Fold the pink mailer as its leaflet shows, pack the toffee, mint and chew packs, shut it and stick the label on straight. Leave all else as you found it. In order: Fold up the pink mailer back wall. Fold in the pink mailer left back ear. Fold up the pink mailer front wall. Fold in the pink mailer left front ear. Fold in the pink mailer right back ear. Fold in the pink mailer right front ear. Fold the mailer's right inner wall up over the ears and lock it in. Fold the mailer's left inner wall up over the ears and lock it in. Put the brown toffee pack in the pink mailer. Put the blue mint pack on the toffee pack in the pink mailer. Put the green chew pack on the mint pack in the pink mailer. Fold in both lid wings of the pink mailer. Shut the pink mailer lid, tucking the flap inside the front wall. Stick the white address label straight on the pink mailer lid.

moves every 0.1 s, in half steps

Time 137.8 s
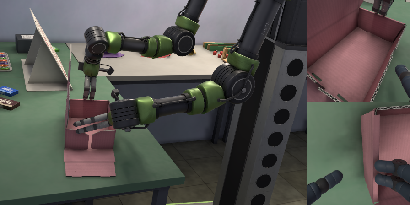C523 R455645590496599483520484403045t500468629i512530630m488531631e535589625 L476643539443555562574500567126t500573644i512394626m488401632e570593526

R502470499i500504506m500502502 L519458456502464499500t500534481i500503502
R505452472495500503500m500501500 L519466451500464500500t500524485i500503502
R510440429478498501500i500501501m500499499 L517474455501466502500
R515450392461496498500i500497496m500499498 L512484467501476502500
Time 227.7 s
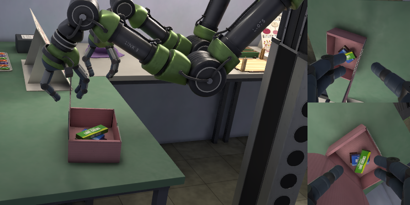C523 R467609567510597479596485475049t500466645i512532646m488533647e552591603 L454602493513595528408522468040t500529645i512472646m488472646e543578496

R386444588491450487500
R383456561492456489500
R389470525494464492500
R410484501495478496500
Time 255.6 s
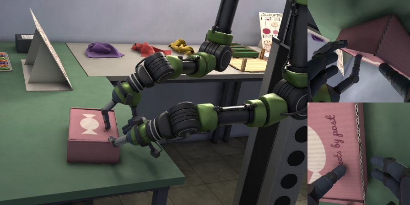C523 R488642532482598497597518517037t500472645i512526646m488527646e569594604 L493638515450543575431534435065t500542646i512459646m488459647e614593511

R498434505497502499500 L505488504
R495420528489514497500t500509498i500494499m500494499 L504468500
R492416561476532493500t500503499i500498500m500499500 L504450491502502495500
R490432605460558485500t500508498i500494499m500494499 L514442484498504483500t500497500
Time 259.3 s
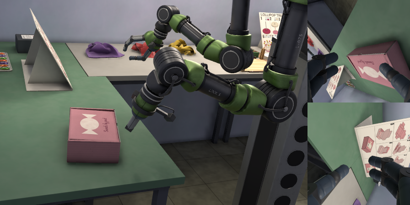C523 R489616661418557509443418496032t500475645i512524647m488524647e590594603 L504619506490567573452561437066t500542646i512459646m488459647e596595505

R518492584480552506500
R513492559487536505500
R509496534493522504500
hold
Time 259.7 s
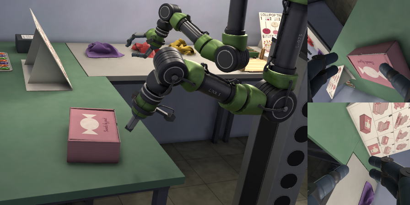C523 R491615671420556521446417514032t500475645i512524647m488524647e586594604 L504619506490567573452561437066t500542646i512459646m488459647e596595505

R503498505
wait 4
R502498499 L502498499
hold
hold
B500498500
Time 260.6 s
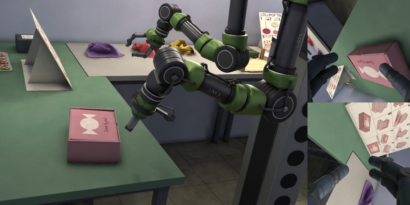C523 R491615671420556522446417514032t500475645i512524647m488524647e586594604 L504619506490567573452561437066t500542646i512459646m488459647e596595505

B501493502
R503500501 L503498501 B503485504
B504476505
B505469506
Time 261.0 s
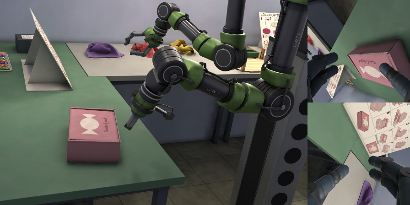C523 R489615673420555522446417514032t500475645i512524647m488524647e584594610 L503619509489567573452561437066t500542646i512459646m488459647e594595510

R499504507 B506462508
B507455510
B508449512
B509445513
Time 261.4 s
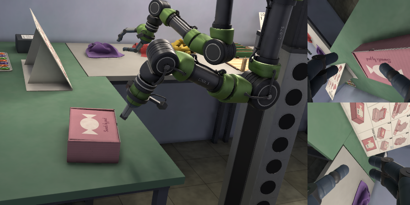C523 R478615690419555519446417512032t500475645i512524647m488524647e576594627 L498619526487567573455561435066t500542646i512459646m488459647e589595528

B510441513
B510437514
B511434514
B511433515
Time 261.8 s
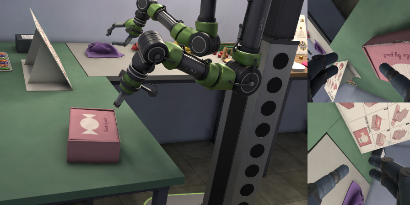C523 R463615711418556516445417510032t500475645i512524647m488524647e564594652 L490619547484567572457561433066t500542646i512459646m488459647e581595554

B511433515
B511433515
B511434515
R502498499 B510437514
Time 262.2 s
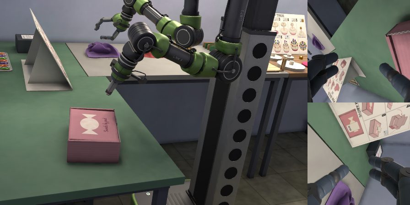C523 R446615732418556512445417508032t500475645i512524647m488524647e549594678 L480619570480567571460561431066t500542646i512459646m488459647e572595581

B510441513
B509444512
R503496496500500500500 B508449512
B507455510
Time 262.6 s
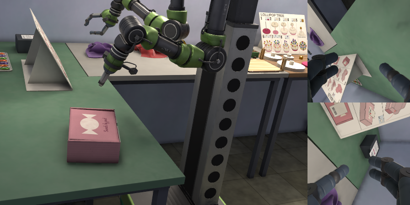C523 R431616750417556509445417506032t500475645i512524647m488524647e537594700 L471619589478568570463561430066t500542646i512459646m488459647e563595603

B506462508
B505469507
B504476506
B503484504
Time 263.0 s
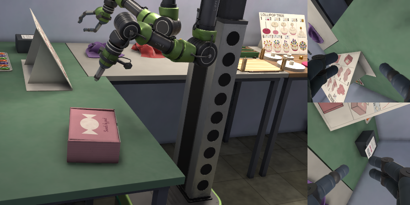C523 R422615760417556507444417504032t500475645i512524647m488524647e529594712 L466619600476568570465561429066t500542646i512459646m488459647e557595616

B501492502
hold
hold
hold
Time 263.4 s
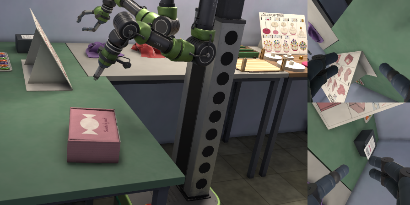C523 R421615760417556506444417504032t500475645i512524647m488524647e528594713 L466619601476567570465561429066t500542646i512459646m488459647e556595618

R501500502
hold
hold
hold
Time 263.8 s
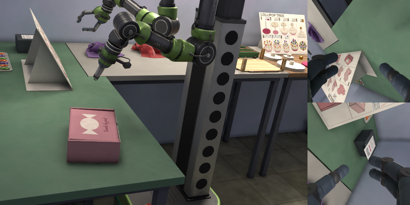C523 R421615761417556506444417504032t500475645i512524647m488524647e528594713 L466619601476567570465561429066t500542646i512459646m488459647e556595617

hold
R498500501
R478508505501500502500
R450518513500500504500
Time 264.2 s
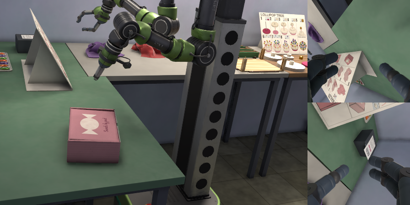C523 R420616761417556507445417504032t500475645i512524647m488524647e527594714 L466619601476567570465561429066t500542646i512459646m488459647e556595618

R419528523499500507500
R398536530500500509500
R384540537501500511500
R383542544501500511500
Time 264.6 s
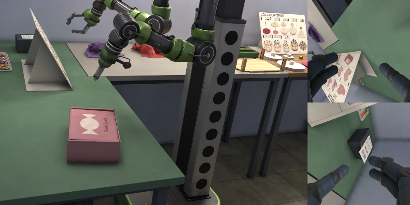C523 R407620764415552506448415504032t500475645i512524647m488524647e517595720 L466619601476567570465561429066t500542646i512459646m488459647e556595617

R383540553501500511500
R392538560501502511500
R405534560501502511500
R425528554
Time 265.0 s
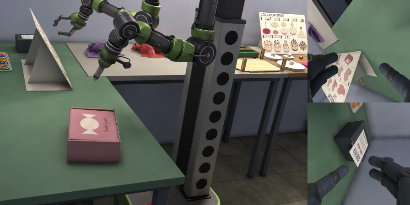C523 R386628774412546507454411504032t500475645i512524647m488524647e502594729 L466619601476567570465561429066t500542646i512459646m488459647e556595618

R446520543501500506500
R464512531
R482506517
hold
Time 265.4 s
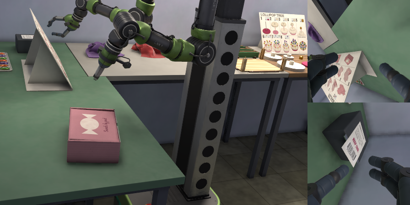C523 R378631780411544507456410503032t500475645i512524647m488524647e495592733 L466619601476567570465561429066t500542646i512459646m488459647e556595618

R499498503
hold
hold
R502498499
R497514499499500512500
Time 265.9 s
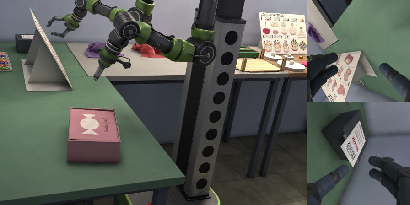C523 R378631781411544507456410503032t500475645i512524647m488524647e494591734 L466619601476567570465561429066t500542646i512459646m488459647e556595618

R491540500503498530500
R483562502502498546500
R474568503503498553500
R468560504504502550500
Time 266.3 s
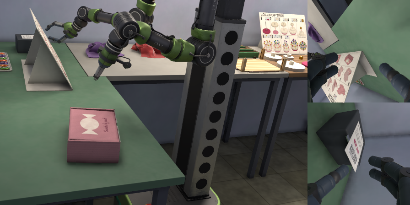C523 R374639781403525506476403502032t500475645i512524647m488524647e496592733 L466619601476567570465561429066t500542646i512459646m488459647e556595618

R464542505504502541500
R464524505503502528500
R466510505
R474502503501502506500
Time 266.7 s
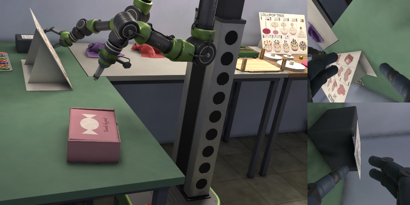C523 R368644782400506507494400500032t500475645i512524647m488524647e490590736 L466619601476567570465561429066t500542646i512459646m488459647e556595618

R483500502
R491498500
hold
hold
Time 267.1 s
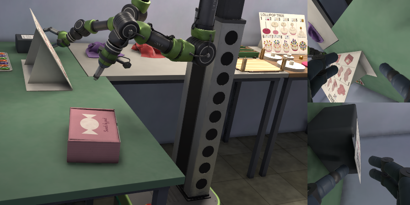C523 R365644782400505508495400500032t500475645i512524647m488524647e488589738 L466619601476567570465561429066t500542646i512459646m488459647e556595618

hold
Rt500504500i500496500m500496500
Ri500495500m500495500
R502498499t500505500i500495500m500495500
Rt500505500i500495500m500495500
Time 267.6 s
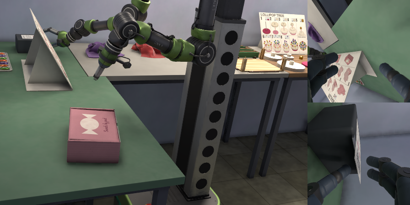C523 R365644782400505508495400500024t500479645i512520647m488520647e488589738 L466619601476567570465561429066t500542646i512459646m488459647e556595618

Rt500504500i500495500m500495500
Rt500505500i500495500m500495500
Rt500504500i500495500m500495500
Rt500505500i500495500m500495500
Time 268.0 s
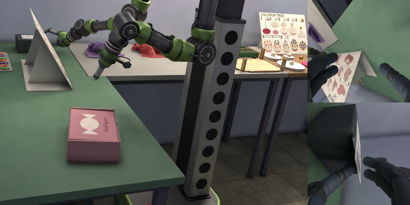C523 R365645782400505508495400500012t500485645i512514647m488514647e488589738 L466619601476567570465561429066t500542646i512459646m488459647e556595618

Rt500505500i500495500m500495500
Rt500505500i500495500m500494500
Rt500505500i500495500m500494500
Rt500505500i500495500m500494500
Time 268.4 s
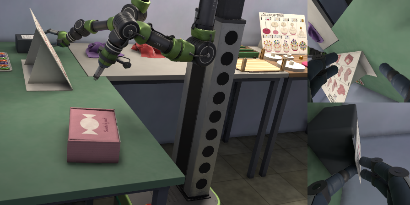C523 R365645782400505508495400500001t500491645i512509647m488508647e488589738 L466619601476567570465561429066t500542646i512459646m488459647e556595618

Rt500501500i500499500m500498500
Rt500506497i500495497m500494497
R502498499t500512494i500491495m500490495
Rt500515492i500488495m500488494
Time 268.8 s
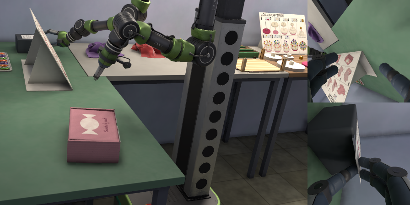C523 R365644782400505508495400500000t500492645i512507646m488507647e488589738 L466619601476567570465561429066t500542646i512459646m488459647e556595618

Ri500489495
Rm500488494
Rt500514493
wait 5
R504498500
